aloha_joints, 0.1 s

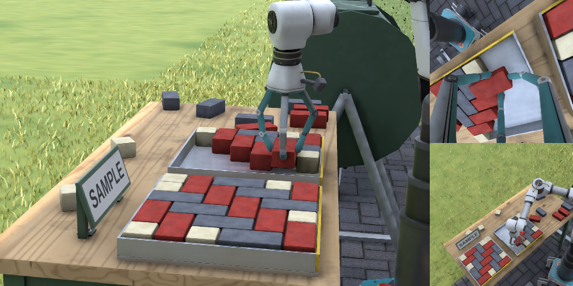R joints 100 -2 -107 97 99 -79 86, 460 154 70, -5 -13 -99, 98 18 -7, 47, tips 0 -33 198, 20 12 198, -29 16 199. Torso joints 342. Base. Camera 904 1600 518, -19 -94 -28, -98 19 2
[1.748, -0.040, -1.869, 1.691, 1.736, -1.379, 1.498, 0.27, 0.000, -0.033, 0.198, 0.020, 0.012, 0.198, -0.029, 0.016, 0.199, 0.342, 0.000, 0.000, 0.000]

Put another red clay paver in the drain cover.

[1.722, -0.046, -1.899, 1.686, 1.708, -1.354, 1.504, 0.18, -0.001, -0.008, 0.191, 0.014, 0.007, 0.196, -0.002, -0.013, 0.186, 0.343, 0.000, 0.000, 0.000]
